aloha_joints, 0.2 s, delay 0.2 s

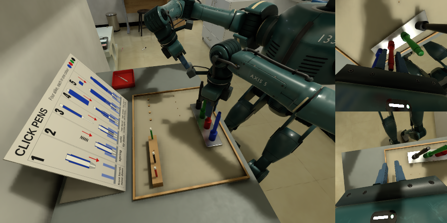R joints 108 54 -100 94 -51 111 -117, 376 -260 181, -51 15 -85, 29 96 0, 20. L joints 91 8 -83 90 91 -97 -167, 419 -43 112, 1 0 -100, -94 -34 -1, 24. Torso joints 258. Base. Camera 737 210 503, -34 -61 -72, -85 52 -3
[1.590, 0.132, -1.446, 1.574, 1.580, -1.692, -2.922, 0.22, 1.888, 0.940, -1.742, 1.646, -0.887, 1.935, -2.041, 0.18, 0.258, 0.000, 0.000, 0.000]

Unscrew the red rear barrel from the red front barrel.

[1.589, 0.131, -1.446, 1.574, 1.578, -1.693, -2.843, 0.08, 1.888, 0.940, -1.742, 1.646, -0.886, 1.934, -2.042, 0.18, 0.258, 0.000, 0.000, 0.000]
